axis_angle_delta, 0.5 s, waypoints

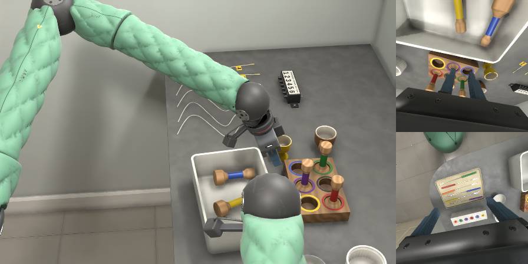R 635 93 299, 0 0 -100, 0 100 0, 110. L 726 566 140, 35 10 -93, -16 99 5, 30. Camera 528 -444 1131, 1 74 -67, 100 -2 -1

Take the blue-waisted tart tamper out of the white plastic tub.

right position: 0.0 0.0 0.0; rotation: -0.94 0.15 -0.30 0.1
left position: -9.7 2.8 -2.6; rotation: 0.23 0.96 0.18 22.9
